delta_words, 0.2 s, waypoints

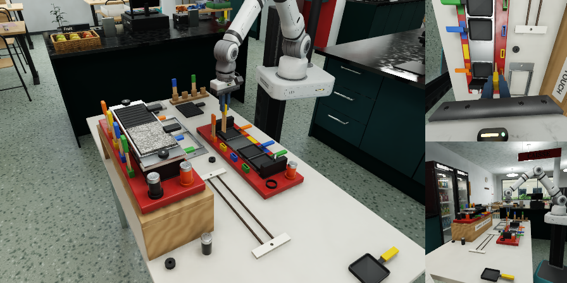R 47 513 1006, 0 100 1, -80 0 -60, 11. Base. Camera 719, 0 56 83, 100 0 0

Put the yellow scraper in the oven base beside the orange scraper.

R left 4 down 22 near 44 cw 6 close 11 B500500500
